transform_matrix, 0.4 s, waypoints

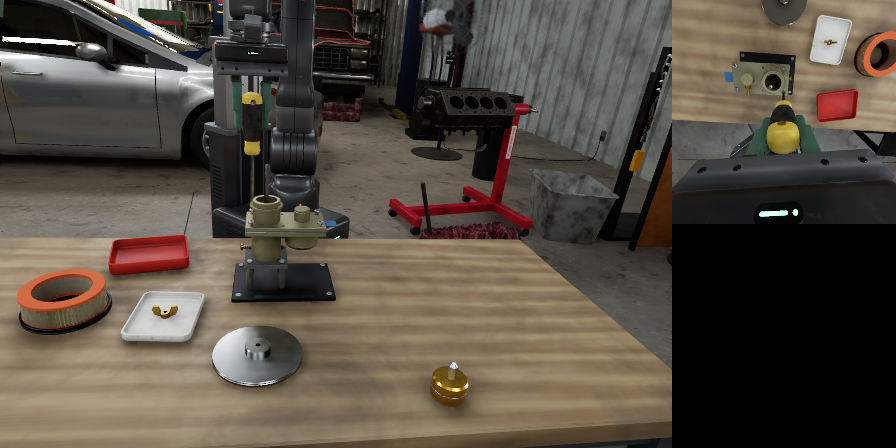R 273 -329 291, 1 0 -100, -56 -83 0, 31. Base. Camera 863 -846 439, -56 73 -39, 77 63 7
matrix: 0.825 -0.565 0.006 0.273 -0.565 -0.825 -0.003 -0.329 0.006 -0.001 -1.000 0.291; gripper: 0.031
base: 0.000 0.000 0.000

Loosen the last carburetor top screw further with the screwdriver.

matrix: 0.053 -0.999 0.003 0.278 -0.999 -0.053 0.002 -0.325 -0.002 -0.003 -1.000 0.289; gripper: 0.022
